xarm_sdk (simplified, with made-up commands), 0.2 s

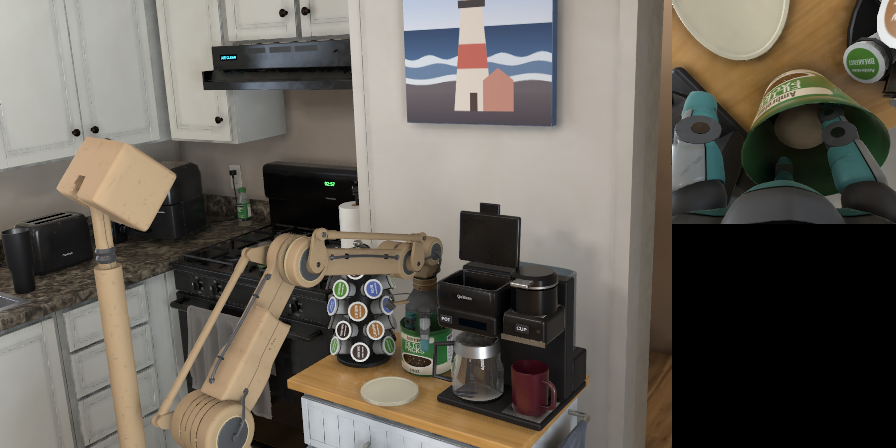R 704 -61 987, 0 0 -100, 88 47 0, 107, tips 0 -82 119, 46 27 128, -49 28 127. Camera -832 -1015 1737, 76 60 -25, 61 -79 -6
arm.set_servo_cartesian([704.4, -61.3, 986.6, -180.0, 0.0, 118.0])
arm.set_gripper_position(687)
arm.move_thumb(0.0, -81.6, 119.1)
arm.move_index(46.4, 26.8, 127.8)
arm.move_middle(-49.3, 28.5, 127.4)

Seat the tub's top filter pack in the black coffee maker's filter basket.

arm.set_gripper_position(696)
arm.move_thumb(0.0, -81.0, 119.5)
arm.move_index(49.1, 28.6, 126.8)
arm.move_middle(-51.8, 30.2, 127.5)
